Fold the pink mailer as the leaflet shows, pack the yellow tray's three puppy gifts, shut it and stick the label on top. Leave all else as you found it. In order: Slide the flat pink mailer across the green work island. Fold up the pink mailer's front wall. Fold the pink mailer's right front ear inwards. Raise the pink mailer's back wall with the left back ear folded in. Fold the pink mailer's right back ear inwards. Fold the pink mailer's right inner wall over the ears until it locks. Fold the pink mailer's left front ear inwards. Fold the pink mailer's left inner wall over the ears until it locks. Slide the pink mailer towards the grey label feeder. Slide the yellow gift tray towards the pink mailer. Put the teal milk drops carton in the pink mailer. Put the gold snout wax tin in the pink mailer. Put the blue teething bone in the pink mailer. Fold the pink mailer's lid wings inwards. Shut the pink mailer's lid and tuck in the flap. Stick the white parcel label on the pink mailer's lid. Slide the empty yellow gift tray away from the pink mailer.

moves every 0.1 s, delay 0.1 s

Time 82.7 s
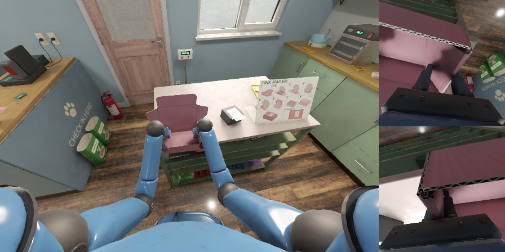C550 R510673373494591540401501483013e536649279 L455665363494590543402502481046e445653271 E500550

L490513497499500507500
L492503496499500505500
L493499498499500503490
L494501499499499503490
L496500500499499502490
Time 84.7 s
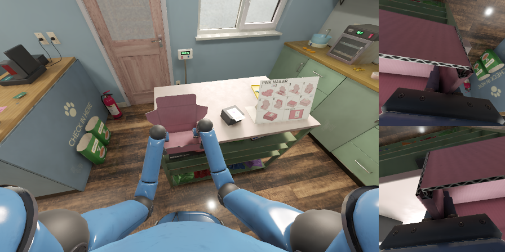C550 R510673373494591540401500483013e537649279 L450672363487591540402494482017e445654269 E500550

L499505504500503504500
L499501505
L499498504
L499497501
hold
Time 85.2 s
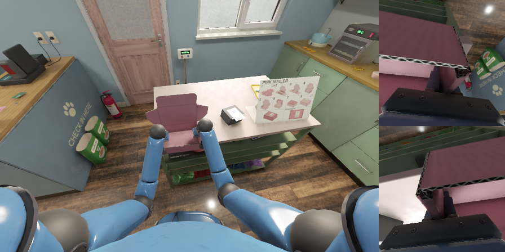C550 R510672372493591541401500484013e537649278 L450671363486590541402492484016e445653268 E500550

L500499500
L500500500499501502505
L500504501
L500508500
L500509500
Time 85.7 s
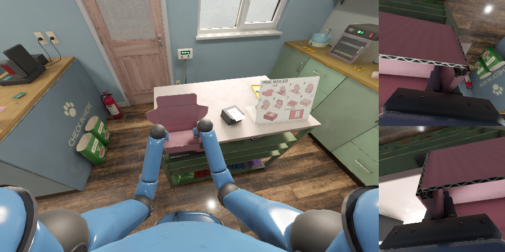C550 R510673372494591541401500484013e537649278 L450672363487590541402492485016e445653268 E500550

L500512500
L500516500
L500520500
hold
L499519499
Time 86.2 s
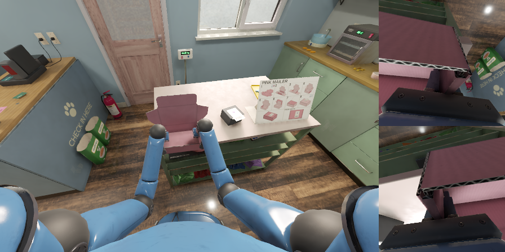C550 R510673373494591540401501484013e536649279 L450673364487591540401492485016e445653270 E500550

hold
hold
L502509500502499499490
R499499503 L504501502502499496500
R503499508 L509499508502500496500
R508500514 L513498516502500498500
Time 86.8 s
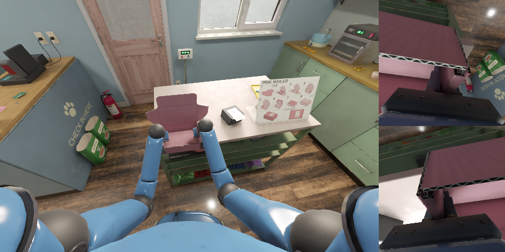C550 R511672374494591541401501483013e537649279 L452672364492591540401498484014e445653269 E500550

R513500521500497500500 L518499522502500500495
R517500526 L521499527
R519501529 L523500530501499500500
R520501531 L524500532
R521501532499498501500 L525500533
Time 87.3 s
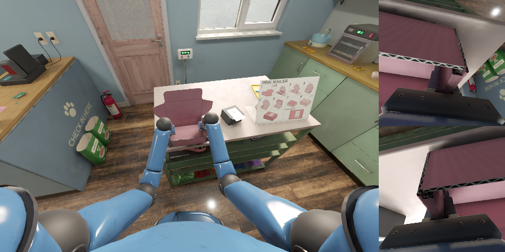C550 R521672388493591542402501482013e539644289 L462672378492591540401499483013e450648282 E500550

R521501532499497501500 L525500533501499500500
R519501530 L523500531
R518501527 L521500529
R514501522 L518500524
R511501517500498500516 L515500519501499500516
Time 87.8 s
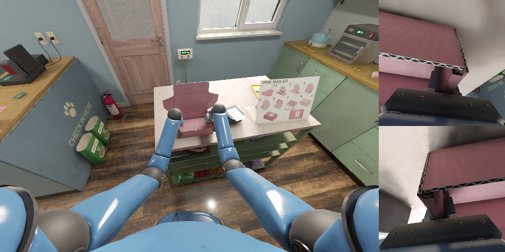C550 R532672404492591541402500480013e543635302 L473673393492591540402499482013e456639295 E500550

R506501509 L509500511
R500501503
hold
L501500501
R501501499500499500500
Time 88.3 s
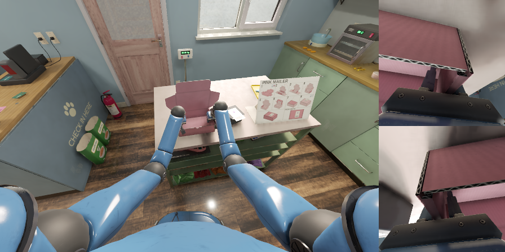C550 R533672406492591541402501479029e544633304 L475672395492591541402499481029e457637297 E500550

hold
R501501500
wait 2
R500499500 L500498500
R500493500e500492500 L500493500e500493499
R500485500e500483500 L500485500e500484499
R500477500e500478501 L500477500e500478500
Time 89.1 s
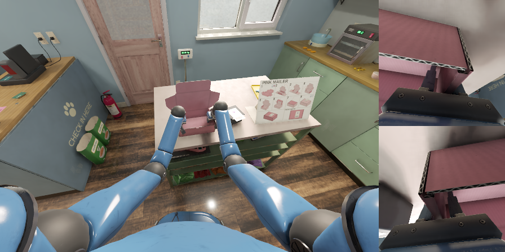C550 R533672406492591541402501479029e544632303 L475672395491591541402499481029e457636296 E500550

R500473499e500478501 L500473499e500478501
R500473500e500478501 L500474500e500479501
R500479500e500479501 L500479500e500480500
R500481500e500479500 L500480500e500480500
R500480500e500479500 L500479500e500480500
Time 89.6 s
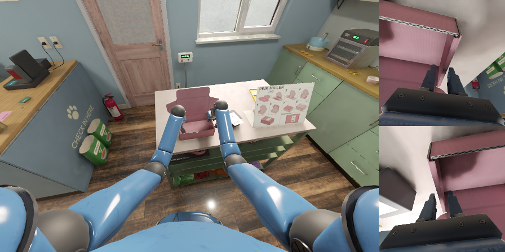C550 R533671406492591541402501479029e544632304 L475671395491591541402499481029e457636297 E500550

R500479500e500479500 L500479500e500480500
R500480499e500480500 L500481499e500480499
R500485499e500480499 L500486499e500481498
R500493500e500487499 L500493500e500488499
hold
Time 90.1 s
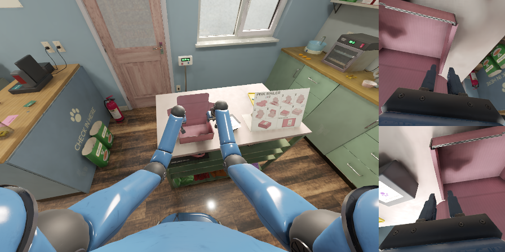C550 R533672406492591541402501479029e544633304 L475672395491591541402499481029e457637297 E500550

hold
hold
hold
R507497485500509505500 L500495483
R515495469501519510500 L500491465
